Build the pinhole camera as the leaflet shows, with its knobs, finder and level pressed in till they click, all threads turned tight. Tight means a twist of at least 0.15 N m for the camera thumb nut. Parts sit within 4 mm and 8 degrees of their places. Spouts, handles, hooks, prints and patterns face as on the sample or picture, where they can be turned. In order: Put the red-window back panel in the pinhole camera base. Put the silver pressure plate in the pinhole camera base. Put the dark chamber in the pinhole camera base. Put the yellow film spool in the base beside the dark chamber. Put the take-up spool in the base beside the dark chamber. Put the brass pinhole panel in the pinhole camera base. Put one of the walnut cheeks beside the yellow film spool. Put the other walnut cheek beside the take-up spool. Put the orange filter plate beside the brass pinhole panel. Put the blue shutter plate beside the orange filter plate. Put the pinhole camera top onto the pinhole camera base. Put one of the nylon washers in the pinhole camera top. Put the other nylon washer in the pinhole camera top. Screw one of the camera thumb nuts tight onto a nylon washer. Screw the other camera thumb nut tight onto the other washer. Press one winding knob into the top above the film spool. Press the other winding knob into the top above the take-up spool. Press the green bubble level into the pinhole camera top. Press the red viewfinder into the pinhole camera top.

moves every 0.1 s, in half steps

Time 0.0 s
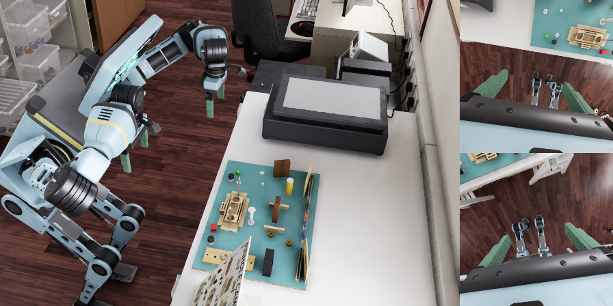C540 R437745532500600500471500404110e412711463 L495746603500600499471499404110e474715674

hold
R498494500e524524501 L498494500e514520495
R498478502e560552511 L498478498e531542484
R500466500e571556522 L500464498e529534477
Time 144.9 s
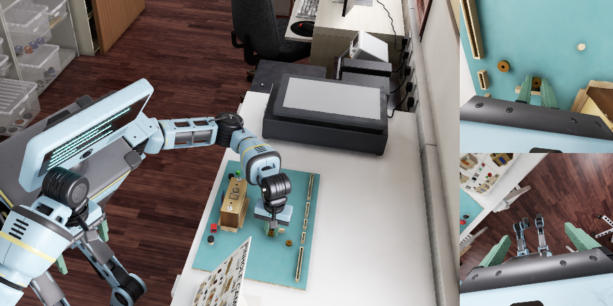C540 R422735435500600500438500421110e385716378 L542809516500600500405500532018e506756584

L491456514500496500500
L484450529500492500500
L474444547500486500500
L465442562500482500500
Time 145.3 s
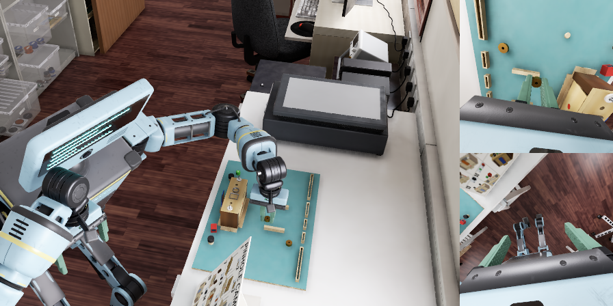C540 R422735435500600500438500421110e385716378 L537798524501600500403501524018e503752591

L456446572500480500500
L454450578500478502500
L454456580500476502500
L454462580500478502500
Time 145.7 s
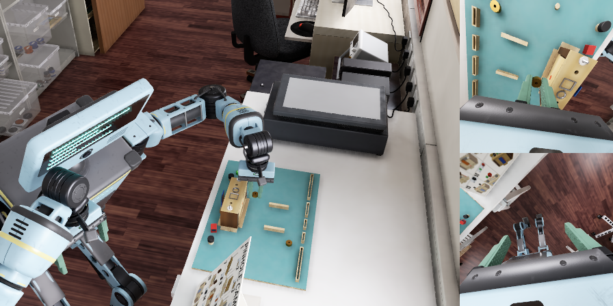C540 R422735435500600500438500421110e385716378 L527788541501600500400501508018e493743607

L456468574500480502500
L461474566500480500500
L465482558502482500500
L469488550500486502500e448478533
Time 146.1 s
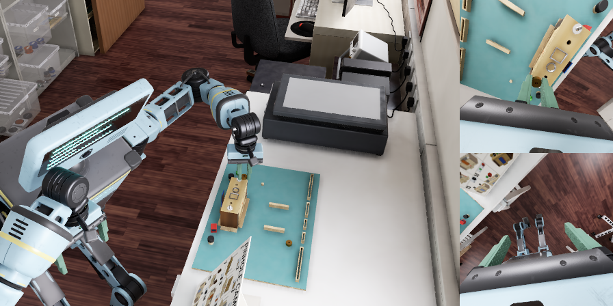C540 R422735435500600500438500421110e385716378 L519782555501600500400501494018e479734619

L476498541500488502500e457486526
L484506529500492500500
L491512516
L498512506500498500500
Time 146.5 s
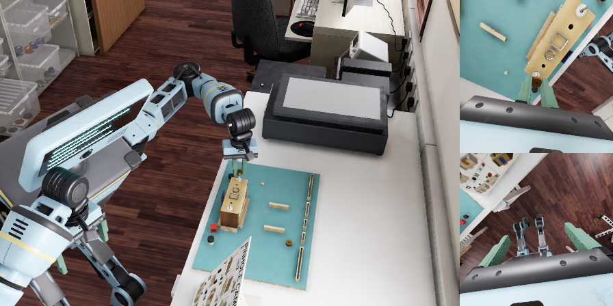C540 R422735435500600500438500421110e385716378 L516784560500600500401500489018e471732623

hold
hold
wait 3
L500502498
hold
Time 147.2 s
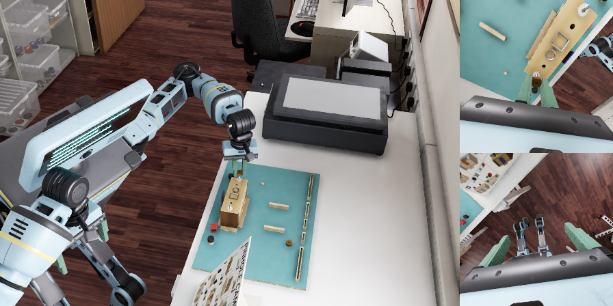C540 R422735435500600500438500421110e385716378 L516784560501600500401501488018e471732623

L500504500
L500508502
L500510502
L500510500
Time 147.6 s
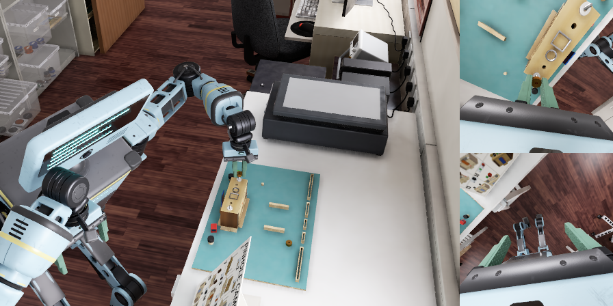C540 R422735435500600500438500421110e385716378 L516786560501600500401501488018e471732623

L500510500
L500510500
L500510500
L500510500
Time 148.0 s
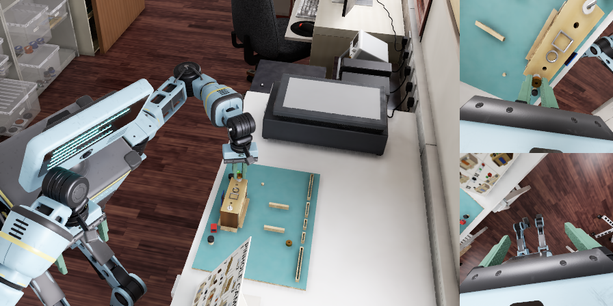C540 R422735435500600500438500421110e385716378 L516788560500600500401500488018e471731623

L500508500
hold
hold
L500500500500508500500
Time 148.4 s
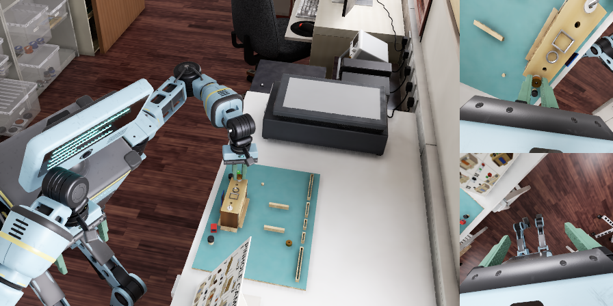C540 R422735435500600500438500421110e385716378 L516789560500600500401500488018e471731623

L500500500500550500500
L500500500500592500500
L500500500500612500500e500508502
L500500498500614500500
